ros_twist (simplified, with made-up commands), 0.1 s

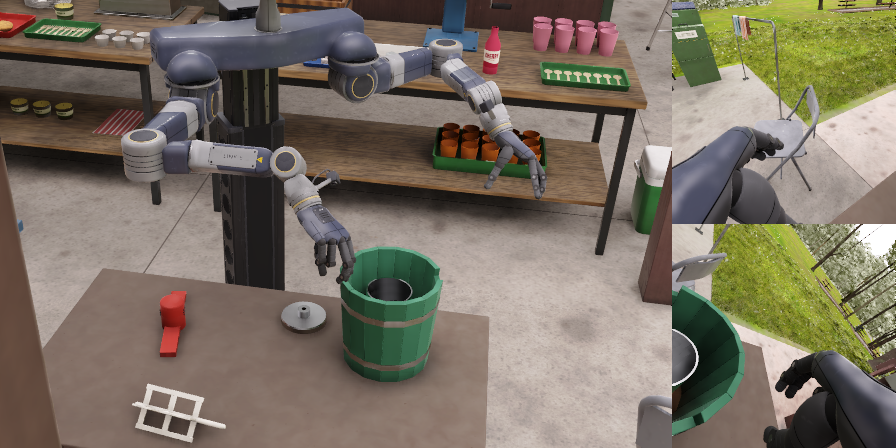R 638 -92 281, 25 -9 -96, 91 35 21, 40, tips 15 19 125, 24 73 126, 6 74 125, -10 40 67, -21 39 59. L 509 433 303, 40 -38 -84, -72 -69 -3, 96, tips 15 12 123, 21 -106 124, 4 -106 125, -13 -107 122, -28 -104 102. Base. Camera 1901 -690 1236, -77 37 -51, 42 91 3

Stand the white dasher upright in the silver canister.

right_twist: {linear: {x: 0.041, y: -0.191, z: 0.002}, angular: {x: -0.01, y: -0.36, z: -0.58}}
right_gripper: {position: 0.033}
right_thumb: {thumb_x: -0.010, thumb_y: -0.072, thumb_z: 0.020}
right_index: {index_x: 0.009, index_y: 0.061, index_z: 0.010}
right_middle: {middle_x: 0.000, middle_y: 0.049, middle_z: 0.020}
right_ring: {ring_x: 0.000, ring_y: 0.000, ring_z: 0.020}
right_little: {little_x: 0.010, little_y: 0.000, little_z: 0.010}
left_twist: {linear: {x: 0.000, y: 0.000, z: 0.000}, angular: {x: 0.00, y: 0.00, z: 0.00}}
left_gripper: {position: 0.096}
left_thumb: {thumb_x: 0.000, thumb_y: 0.000, thumb_z: 0.000}
left_index: {index_x: 0.000, index_y: 0.000, index_z: 0.000}
left_middle: {middle_x: 0.000, middle_y: 0.000, middle_z: 0.000}
left_ring: {ring_x: 0.000, ring_y: 0.000, ring_z: 0.000}
left_little: {little_x: 0.000, little_y: 0.000, little_z: 0.000}
cmd_vel: {linear: {x: 0.000, y: 0.000}, angular: {z: 0.00}}
